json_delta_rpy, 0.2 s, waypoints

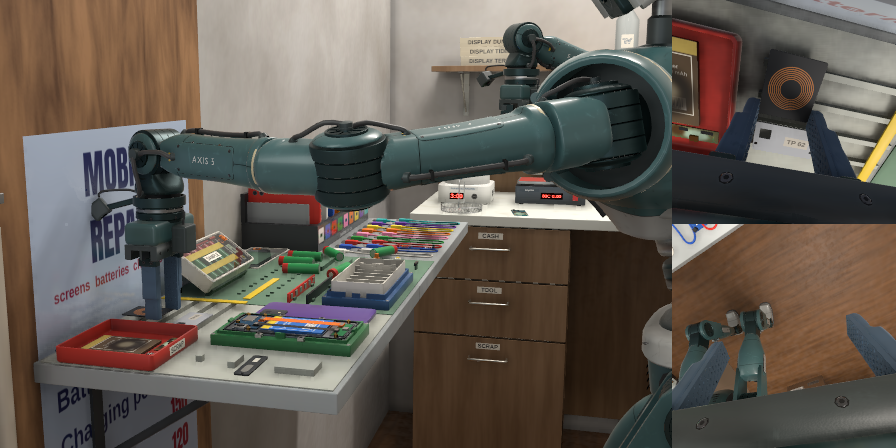R 347 -347 1101, 1 0 -100, 0 -100 0, 110. L 577 429 931, 0 1 -100, 25 -97 -1, 45. Base. Camera -188 1239 1230, 51 -84 -17, -86 -52 -1

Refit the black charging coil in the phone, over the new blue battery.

{"right": {"position": {"x": -0.2, "y": -0.2, "z": -0.4}, "rotation": {"roll": -0.1, "pitch": 0.7, "yaw": -0.1}}, "left": {"position": {"x": -20.7, "y": -4.3, "z": 23.0}, "rotation": {"roll": 0.1, "pitch": 0.2, "yaw": 0.0}, "grip": 0.30}, "base": {"forward": 0.6, "left": 0.0, "turn_left": 0.0}}
